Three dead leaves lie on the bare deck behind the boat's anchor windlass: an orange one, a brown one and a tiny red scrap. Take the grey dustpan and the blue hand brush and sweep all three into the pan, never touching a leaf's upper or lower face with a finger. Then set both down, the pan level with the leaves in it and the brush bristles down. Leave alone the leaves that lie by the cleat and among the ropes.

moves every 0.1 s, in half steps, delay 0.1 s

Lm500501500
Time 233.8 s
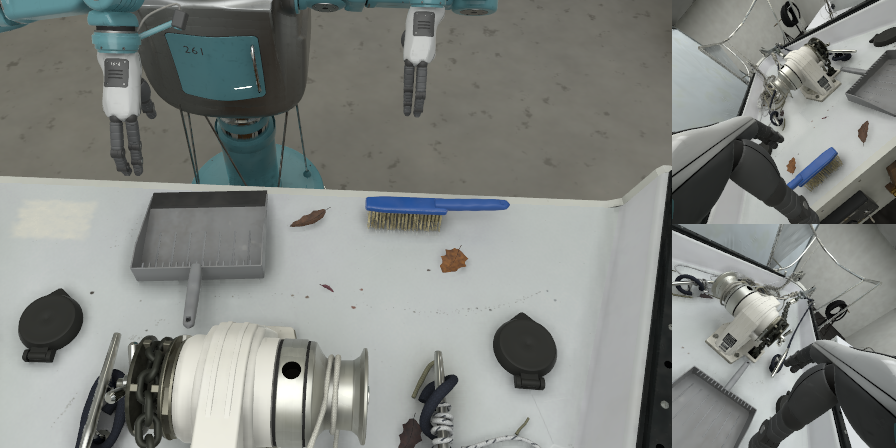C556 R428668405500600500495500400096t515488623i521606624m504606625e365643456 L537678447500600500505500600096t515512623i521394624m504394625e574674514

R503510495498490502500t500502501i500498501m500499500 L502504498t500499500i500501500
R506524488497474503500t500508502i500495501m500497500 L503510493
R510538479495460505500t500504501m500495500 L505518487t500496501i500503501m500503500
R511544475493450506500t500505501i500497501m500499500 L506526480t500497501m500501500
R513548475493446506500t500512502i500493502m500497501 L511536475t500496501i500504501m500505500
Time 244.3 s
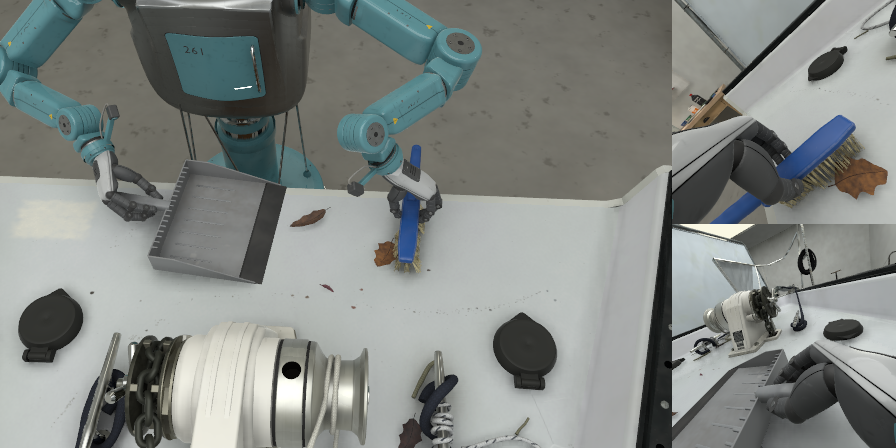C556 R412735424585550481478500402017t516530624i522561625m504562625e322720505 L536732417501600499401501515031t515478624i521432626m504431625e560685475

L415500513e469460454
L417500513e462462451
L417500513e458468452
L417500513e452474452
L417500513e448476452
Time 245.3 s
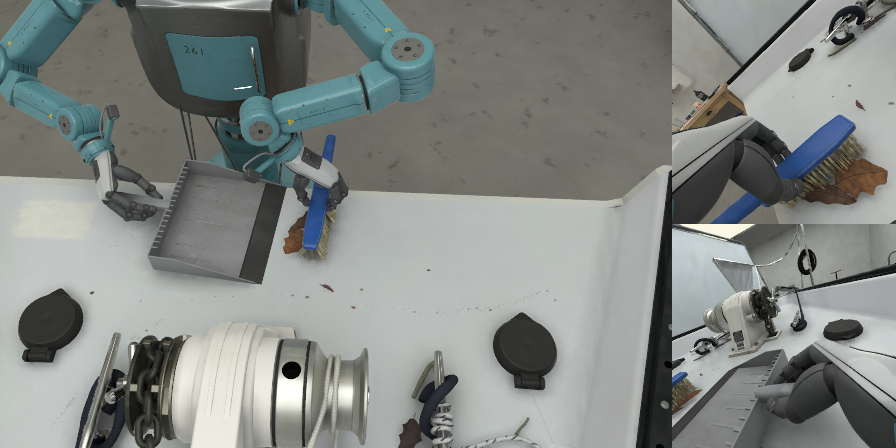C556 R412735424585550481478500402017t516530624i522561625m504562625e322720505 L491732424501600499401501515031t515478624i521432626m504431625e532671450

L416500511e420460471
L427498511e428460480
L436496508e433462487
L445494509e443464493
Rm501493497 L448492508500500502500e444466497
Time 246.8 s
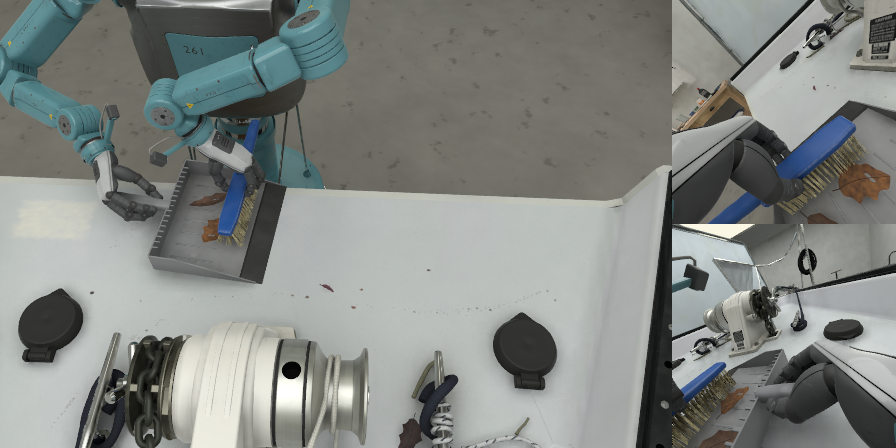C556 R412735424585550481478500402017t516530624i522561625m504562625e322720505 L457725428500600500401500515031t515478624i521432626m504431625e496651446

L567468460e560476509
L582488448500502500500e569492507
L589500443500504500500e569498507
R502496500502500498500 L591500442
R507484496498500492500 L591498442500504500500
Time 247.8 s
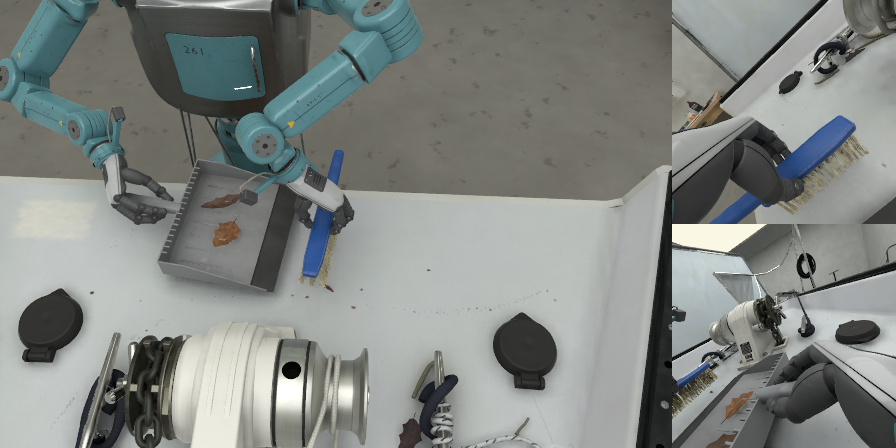C556 R423729416589539477475500403017t516529625i521561626m504561625e332727497 L502722399500600501402500520031t515478624i521432626m504431625e527651452

R558508458501506506500 L579508449
R542520470505506511500 L564518459500502498500
R523526482505504513500 L538528477
R509526494503502514500 L511530493
R500518500 L498518500
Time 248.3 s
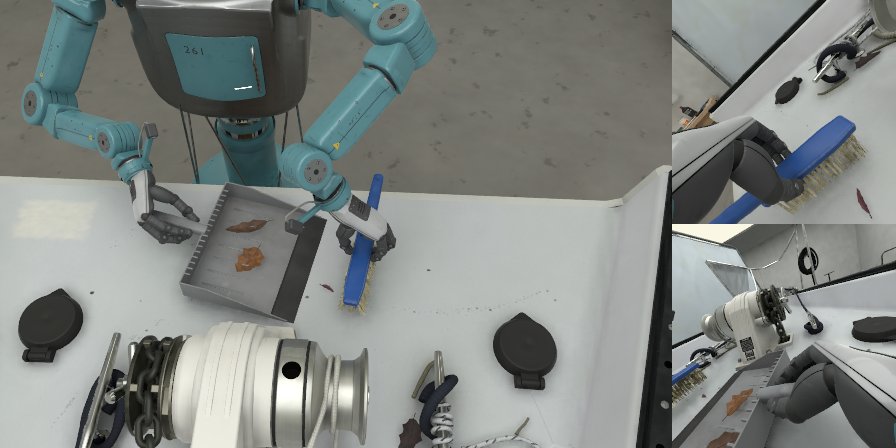C556 R433734408584548475471500404017t515530625i520561625m504562625e345732489 L516728390500600501402500522031t515478624i521432626m504431625e532656452

hold
L498498500498500500500
hold
L500498500
L500500498
R498498500502500502500 L492508492500502500500
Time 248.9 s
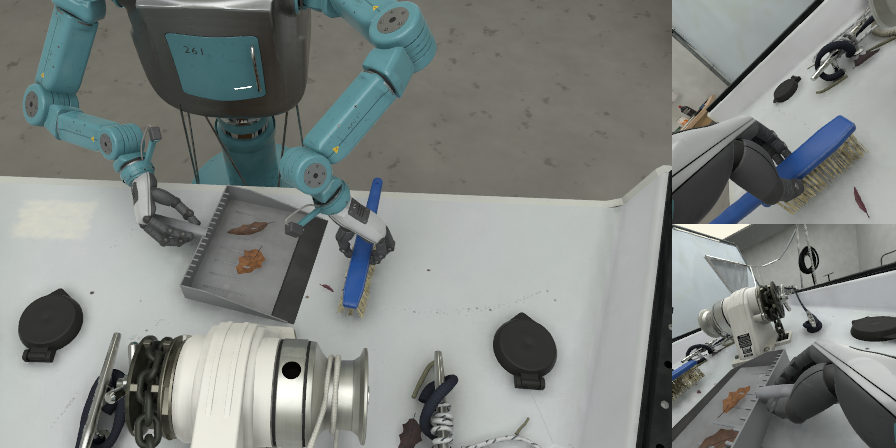C556 R433735409583549474471500404017t515530625i520561625m504562625e345732489 L516729390500600500402500522031t515478624i521432626m504431625e532657452

L478514485500506500500t501483496i500513496m500504499
R500500500 L458516489500506500500
L444512497500504500500e461502484
L430506508e455498484
L422500516e456498486
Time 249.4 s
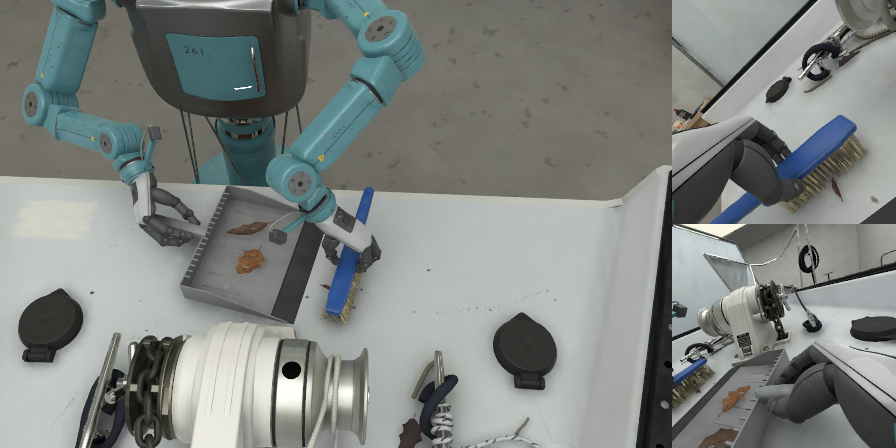C556 R433735409583550475471500404017t515530625i520561625m504562625e345732489 L506732388500600500403500525031t515478624i521432626m504431625e523659448

L425498521e458498487
L435496519
L444492515
L450492514
L452492513
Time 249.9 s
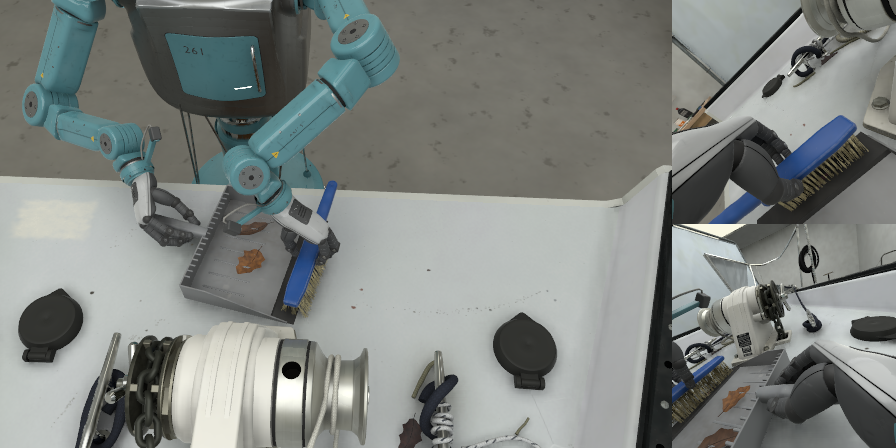C556 R433735409583550475471500404017t515530625i520561625m504562625e345732489 L489731393500600500403500525031t515478624i521432626m504431625e513658445

L452494513
L452500513
L452504513
L458502512e469500497
L465500510e471496498
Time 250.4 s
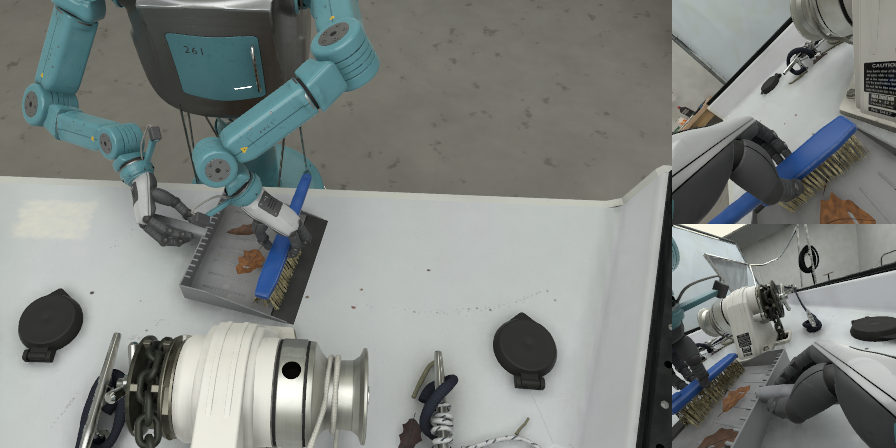C556 R433735409583550475471500404017t515530625i520561625m504562625e345732489 L476731396500600500403500525031t515478624i521432626m504431625e505659444

L479500505
hold
hold
Lt503483496
L500496500
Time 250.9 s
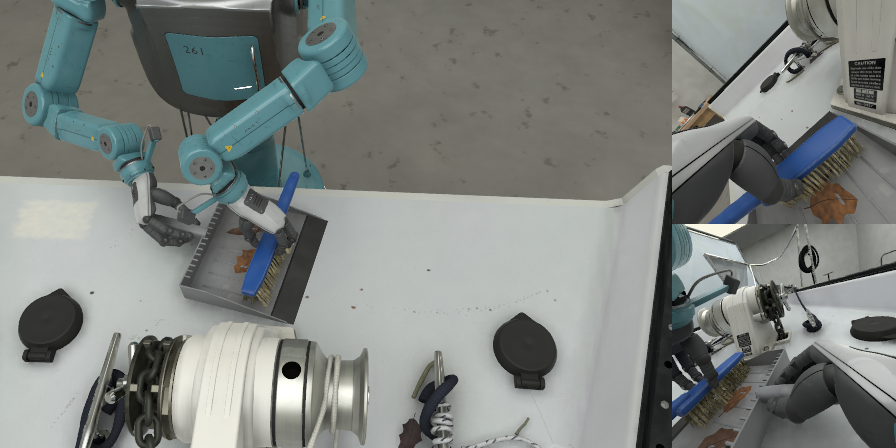C556 R433735409583550475471500404017t515530625i520561625m504562625e345732489 L472731397500600500403500525031t515478624i521432626m504431625e502659444

L504482499
L512466497
L532458497
R500500500500500500500 L555460498
R500500500 L580476498
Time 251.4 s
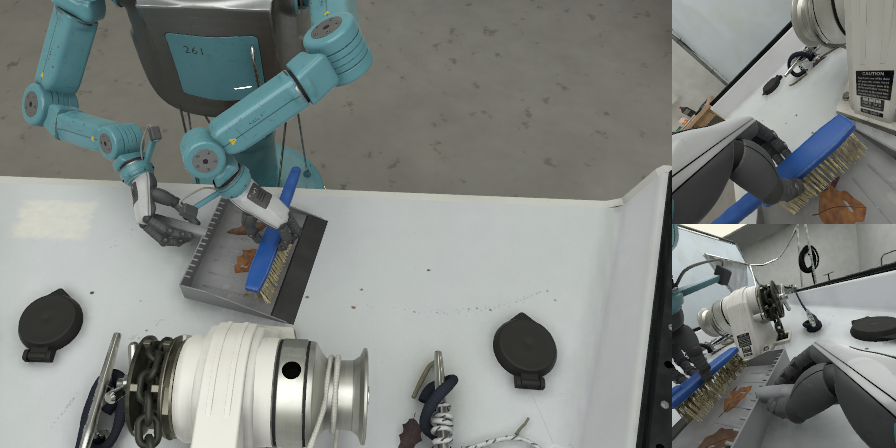C556 R433735409583550475471500404017t515530625i520561625m504562625e345732489 L477725397500600500403500525031t516478624i521432626m504431625e509654446

L596492496e576488519
L604502497e575492522
L602504497e574494526
Re497496495 L596508498e567500526
L585514497e557506524
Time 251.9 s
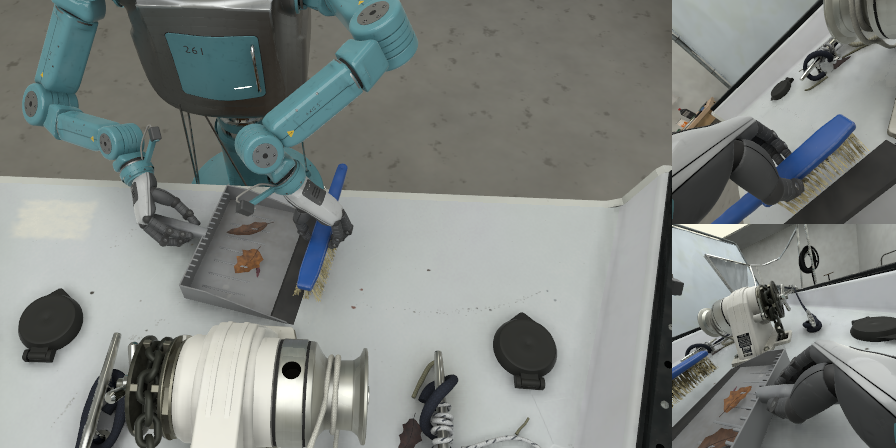C556 R433735409583550475471500404017t515530625i520561625m504562625e345732488 L502724396500600500403500525031t516478624i521432626m504431625e529653452

L553526498e529512510
L521540501
L502534500
L500520500
L500508500
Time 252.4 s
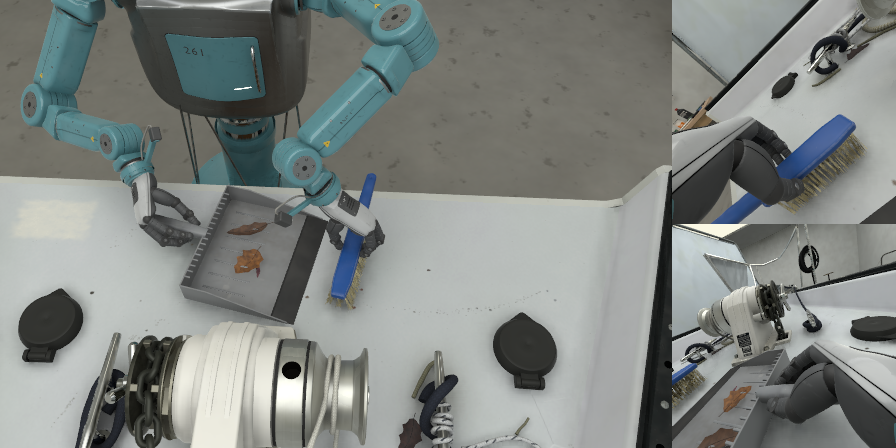C556 R433735409583550475471500404017t515530625i520561625m504562625e345731488 L512732396500600500403500525031t516478624i521432626m504431625e532657453

hold
hold
L498498502500502500500
hold
L500498500
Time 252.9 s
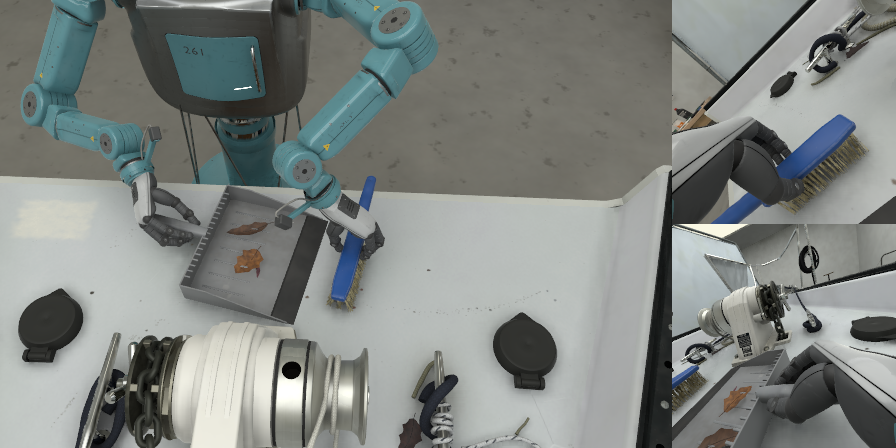C556 R433735409583550475471500404017t515530625i520561625m504562625e345731488 L512732396500600500403500526031t516478624i521432626m504431625e532657452

Rt504514496i501491497m500496499 L500500500t501487497i499510497m500503499
Rt501505499i500497499m500499500 L500500500t500496499i500503499m500501500
Rt500499500i500501500m500501500 Lt500501500i500499500m500499500
Rt500499500i499501500 Lt500501500i500499500m500498500
Rt500499500i499502500m500502500 Lt500501500i500498500m500498500
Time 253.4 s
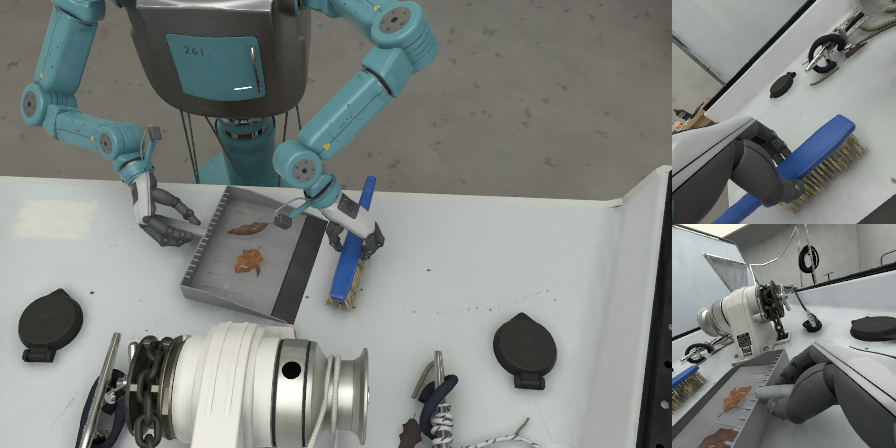C556 R433735409583550475471500404021t515527625i520563626m504563625e345731488 L512732396500600500403500526035t516480624i521430626m504430625e532657452

Rt500498500i500502500m500503500 Lt500502500i500498500m500497500
Rt501495500i500507500m500506500 Lt500505500i500493500m500495500
Rt501494500i501508500m500507500 Lt500505500i500492500m500494500
Rt500496500m500505500 Li500494500m500495500
Ri501503500
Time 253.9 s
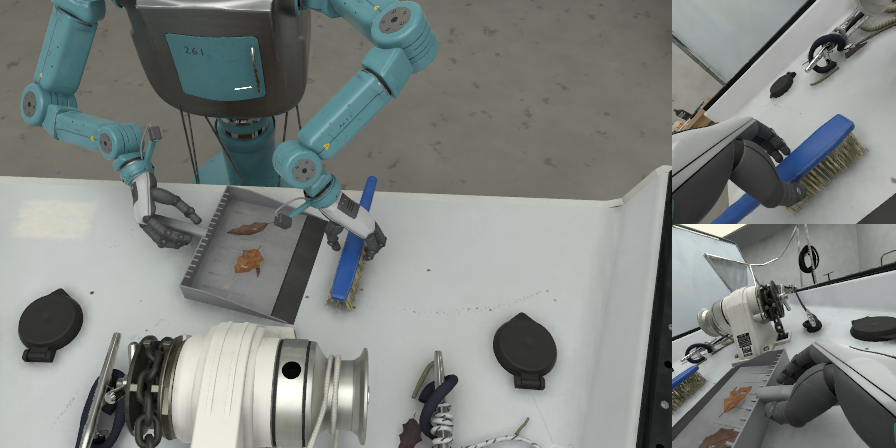C556 R433735409583550475471500404034t515522625i520571626m504571625e345731488 L512732396500600500403500526047t515484624i521422626m504423625e532657452

hold
hold
R500498500t500499500i501501500m500502500 L500496500t500502500i500498500m500498500
R498484500t500497500i501503500m500504500 L500482500t500503500i500497500m500496500
R495466503t500499500i500501500m500501500 L500462500t500502500i500499500m500498500
R489448505500500502500t500494500i500506500m500506500 L503444505500502500500t500506500i500494500m500494500
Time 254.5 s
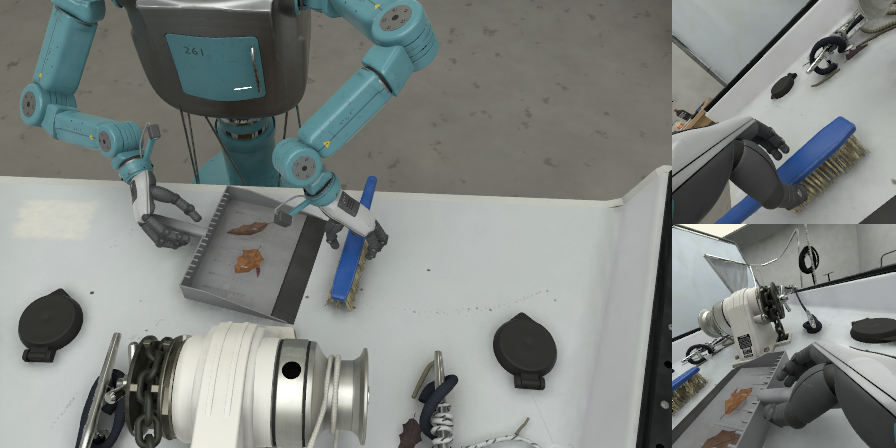C556 R432731409583550475471500404039t515520625i521574626m504574625e344730487 L512728396500600500403500526053t515487624i521419626m504419625e533655453

R483434508501500504500t500499500i500501500m500501500 L509430510500506500500t500502500i500498500m500498500
R471422517502500510500t500494500i500506500m500506500e471456472 L522420524500514500500t500507500i500493500m500493500e538454541
R461416527506500515500t500499500i500501500m500501500e462442470 L533412538500522500500t500503500i500498500m500498500
R458416532506500517500t500494500i500506500m500506500e464438467 L537412543500526500500t500507500i500493500m500493500
R460422530506498517500t500499500i500501500m500501500 L536420541502526500500t500503500i500498500m500498500
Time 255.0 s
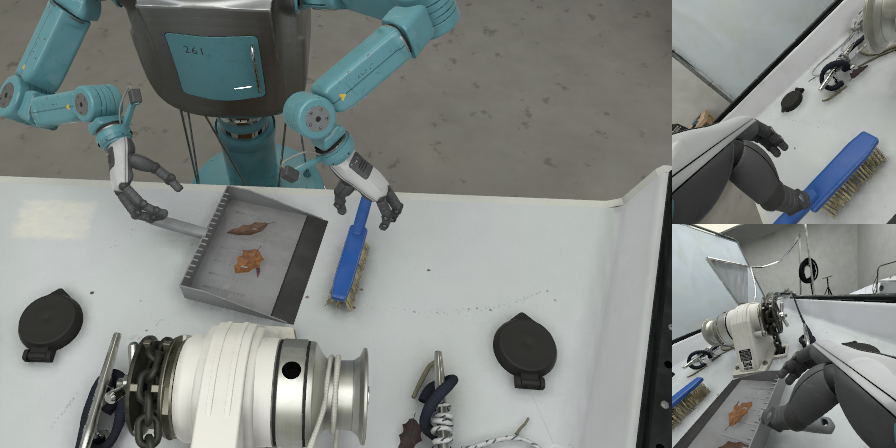C556 R424711414578558476470500404050t515515625i521579626m504579626e337719480 L518707403500600499408500540066t515494624i521412626m504412625e544645465

R468442520503498514500t500494500i500506500m500506500 L528440531502520500500t500507500i500493500m500493500
R478460513502500510500t500490500i500510500m500510500 L519460520500512500500t500507500i500494500m500494500
R490480509 L509480510500506500500
Li500498499
hold
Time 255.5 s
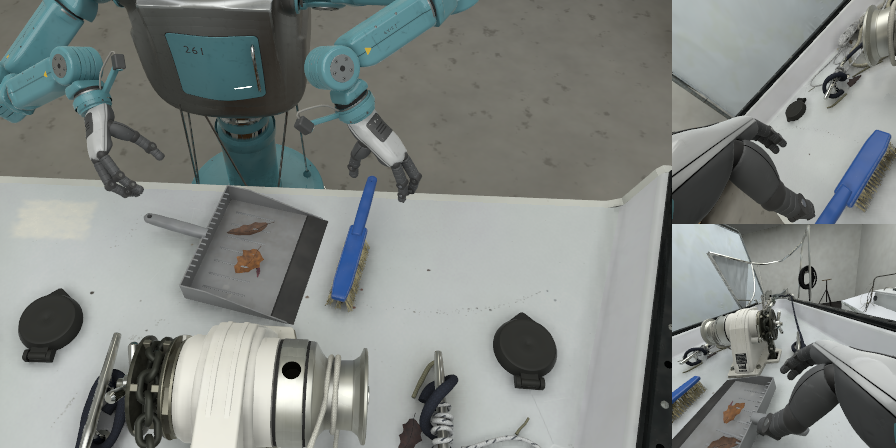C556 R419702418573564477471500404071t514504625i521590626m504590626e333711476 L522698408500600500413500550083t515502624i521405626m504405625e551643473

hold
hold
hold
hold
hold
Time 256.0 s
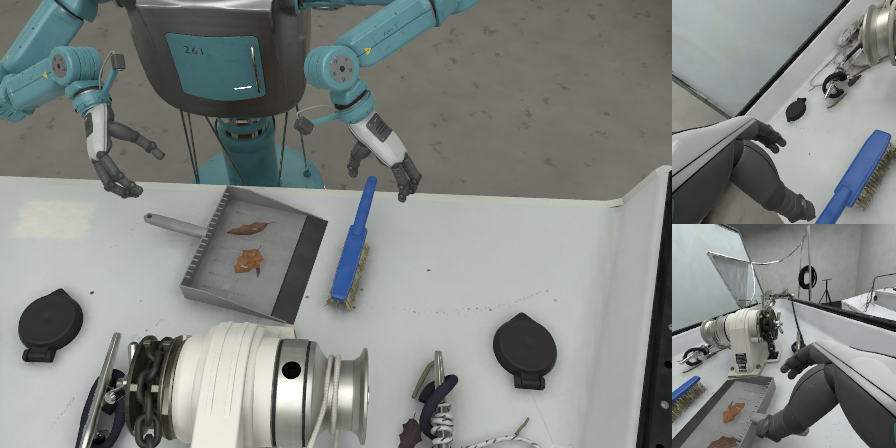C556 R419702418573564477471500404072t515503625i521590626m504591625e333711476 L522698408500600500413500550083t515503624i521404625m504405625e551643473

hold
hold
hold
hold
hold
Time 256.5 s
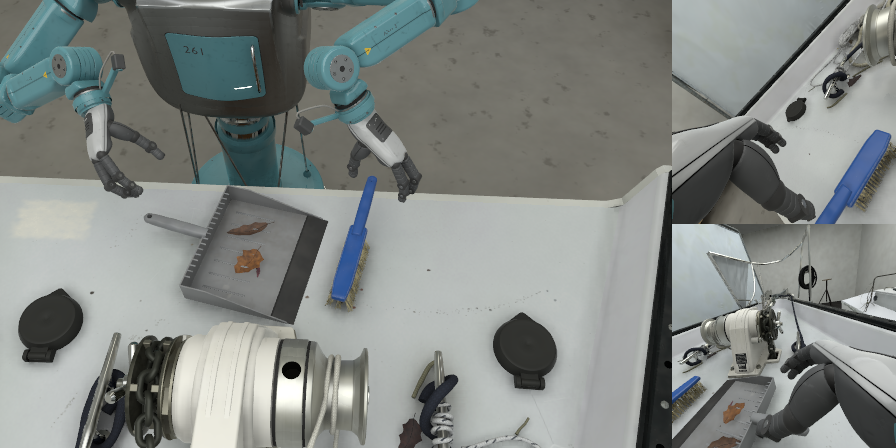C556 R419702418573564477471500404072t515503625i521590626m504591625e333711476 L522698408500600500413500550083t515503624i521404625m504405625e551643473

done
